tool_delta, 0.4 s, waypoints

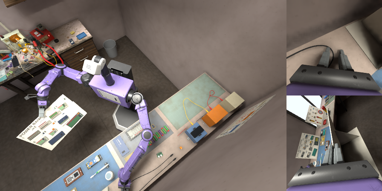R -821 973 318, -24 58 -78, -65 50 57, 7. L -213 1345 -222, -4 75 -66, -100 0 7, 30. Base. Camera 1363, -5 90 43, 100 5 0

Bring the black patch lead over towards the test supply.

R500499500500500500493 L499499502500500500470 B500500500
